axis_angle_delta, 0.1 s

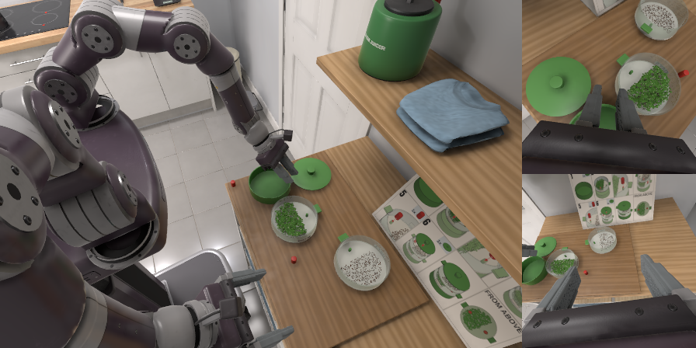R 244 -406 306, 82 -4 -58, -5 -100 1, 94. L 497 -73 119, 35 -55 -76, -85 -53 0, 25. Base. Camera 198 -515 838, 25 55 -80, 88 -47 -5

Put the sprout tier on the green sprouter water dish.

right position: 0.0 -0.1 0.0; rotation: -0.07 -1.00 0.01 0.1
left position: 0.1 -2.5 -1.7; rotation: -0.35 -0.20 0.92 6.0; gripper: 2.4
base: 0.0 0.0 0.0
